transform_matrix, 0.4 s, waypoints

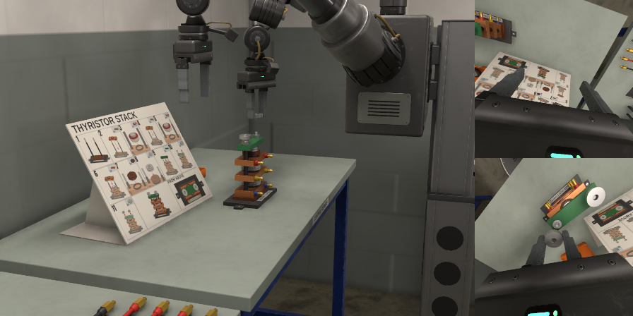R 415 -56 233, 0 0 -100, 46 89 0, 33. L 449 311 328, 0 0 -100, 0 100 0, 110. Base. Camera -77 1575 487, 31 -92 -22, -95 -32 0
right matrix: -0.886 0.463 -0.005 0.415 0.463 0.886 -0.002 -0.056 0.003 -0.004 -1.000 0.233; gripper: 0.033
left matrix: -1.000 0.000 -0.001 0.449 0.000 1.000 0.000 0.311 0.001 0.000 -1.000 0.328; gripper: 0.110
base: 0.000 0.000 0.000

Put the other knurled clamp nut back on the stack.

right matrix: -0.926 0.378 0.005 0.414 0.378 0.926 -0.003 -0.044 -0.005 -0.001 -1.000 0.203; gripper: 0.000
